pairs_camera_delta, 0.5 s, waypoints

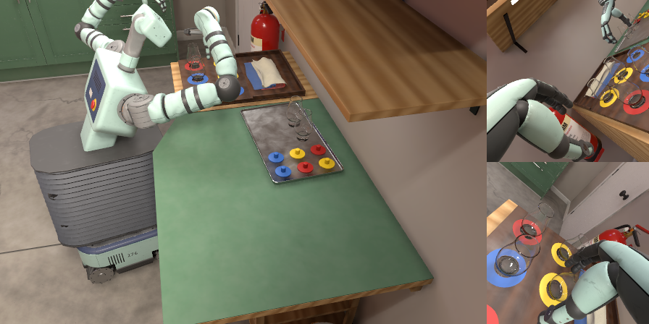R -136 -447 1700, 0 76 66, 9 -65 75, 67, tips 13 -1 105, 18 78 106, 4 79 105. L -390 -683 1904, 42 75 52, -88 19 43, 52, tips 13 -7 105, 18 -71 106, 4 -72 106. Base. Camera 943, 0 -76 -65

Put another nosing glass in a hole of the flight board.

R: position x=+151 y=+79 z=-93 rotation rx=-0.2 ry=+21.2 rz=+18.1 grip=+1 thumb thumb_x=+0 thumb_y=+0 thumb_z=+0 index index_x=+0 index_y=+0 index_z=+0 middle middle_x=+0 middle_y=+0 middle_z=+0 | L: position x=+0 y=+0 z=+0 grip=+1 thumb thumb_x=+0 thumb_y=+0 thumb_z=+0 index index_x=+0 index_y=+0 index_z=+0 middle middle_x=+0 middle_y=+0 middle_z=+0 | base forward=+0 left=+0 turn_left=+0.0
